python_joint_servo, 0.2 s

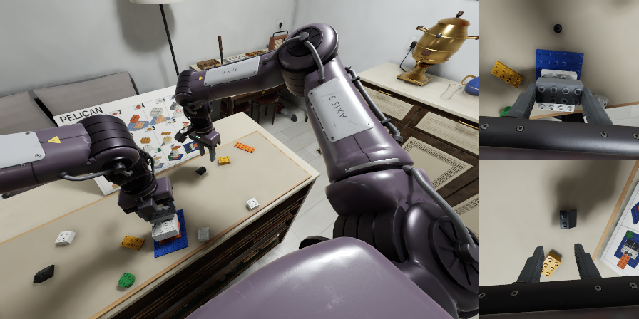R joints 114 25 -131 77 -65 27 -151, 585 -209 93, 0 0 -100, 93 36 0, 44. L joints 115 13 -113 102 -68 19 -17, 438 11 111, 0 0 -100, -26 -97 0, 63. Torso joints 710. Base. Camera 123 -45 580, 56 -38 -73, -56 -83 0
right.servo_j([1.982, 0.435, -2.284, 1.337, -1.128, 0.474, -2.631])
right.gripper.move(0.044)
left.servo_j([1.999, 0.224, -1.976, 1.782, -1.185, 0.339, -0.291])
left.gripper.move(0.063)
torso.move(0.710)
base.move(0.000, 0.000, 0.000)

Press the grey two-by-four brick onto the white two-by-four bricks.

right.servo_j([1.981, 0.434, -2.285, 1.335, -1.128, 0.475, -2.631])
left.servo_j([1.975, 0.219, -1.989, 1.781, -1.171, 0.312, -0.289])
left.gripper.move(0.053)
